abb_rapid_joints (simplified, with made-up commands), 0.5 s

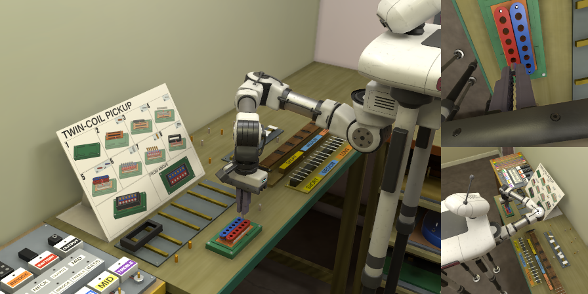R joints 0 99 -83 121 -79 92 31, 439 361 94, 0 1 -100, 100 0 0, 6. Torso joints 662. Base. Camera -175 1440 910, 48 -75 -45, -83 -55 3
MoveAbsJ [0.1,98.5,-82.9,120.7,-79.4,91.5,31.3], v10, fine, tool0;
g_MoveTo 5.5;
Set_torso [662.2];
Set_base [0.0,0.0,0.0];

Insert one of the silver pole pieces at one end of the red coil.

MoveAbsJ [2.6,97.2,-84.8,124.0,-81.2,90.3,31.3], v60, fine, tool0;
g_MoveTo 0.0;
